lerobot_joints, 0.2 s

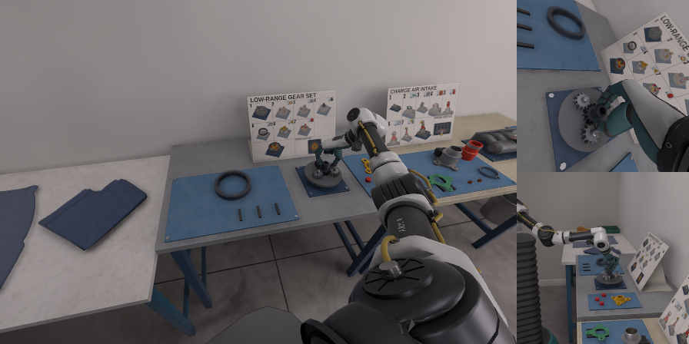R joints 32 57 53 77 -78 -56, 446 -626 85, -1 1 -100, 91 42 0, 31, tips 15 24 124, 24 70 125, 6 69 125, -10 41 58, -22 41 53. Torso joints 401. Base. Head -33 43. Camera 66 -52 640, 61 -39 -69, -54 -84 0
{"j1.pos": 32.4, "j2.pos": 57.5, "j3.pos": 53.3, "j4.pos": 77.0, "j5.pos": -78.1, "j6.pos": -56.3, "grip.pos": 32, "thumb_x.pos": 15.0, "thumb_y.pos": 23.9, "thumb_z.pos": 124.0, "index_x.pos": 23.6, "index_y.pos": 69.9, "index_z.pos": 125.4, "middle_x.pos": 5.6, "middle_y.pos": 69.4, "middle_z.pos": 125.0, "ring_x.pos": -10.2, "ring_y.pos": 41.5, "ring_z.pos": 58.1, "little_x.pos": -22.2, "little_y.pos": 40.5, "little_z.pos": 52.8, "t1.pos": 401.1, "forward.pos": 0.0, "left.pos": 0.0, "turn_left.pos": 0.0, "pan.pos": -32.9, "tilt.pos": 43.1}

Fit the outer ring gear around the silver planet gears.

{"j1.pos": 32.1, "j2.pos": 58.7, "j3.pos": 55.6, "j4.pos": 77.8, "j5.pos": -79.1, "j6.pos": -54.3, "grip.pos": 35, "thumb_x.pos": 15.0, "thumb_y.pos": 22.4, "thumb_z.pos": 124.0, "index_x.pos": 23.6, "index_y.pos": 70.2, "index_z.pos": 125.4, "middle_x.pos": 5.6, "middle_y.pos": 70.7, "middle_z.pos": 125.0, "ring_x.pos": -10.2, "ring_y.pos": 40.6, "ring_z.pos": 64.0, "little_x.pos": -21.2, "little_y.pos": 39.8, "little_z.pos": 56.6, "t1.pos": 401.1, "forward.pos": 0.0, "left.pos": -0.1, "turn_left.pos": 0.0, "pan.pos": -32.9, "tilt.pos": 43.1}
